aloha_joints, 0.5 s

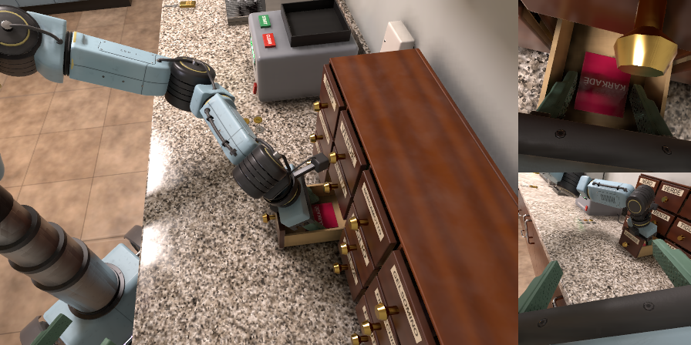R joints 40 14 -25 84 -72 81 -89, 464 1 181, -20 97 -11, 87 23 44, 110. L joints 50 45 -48 83 30 -86 70, 576 423 28, 38 39 -84, 71 -71 -1, 64. Torso joints 326. Camera 724 86 671, -39 44 -81, 79 62 -4
[0.868, 0.780, -0.833, 1.451, 0.526, -1.506, 1.227, 0.59, 0.706, 0.250, -0.437, 1.458, -1.255, 1.411, -1.561, 1.00, 0.326]

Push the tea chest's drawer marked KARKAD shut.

[0.916, 0.817, -0.784, 1.671, 0.577, -1.733, 1.269, 0.59, 0.706, 0.250, -0.437, 1.458, -1.255, 1.411, -1.561, 1.00, 0.326]
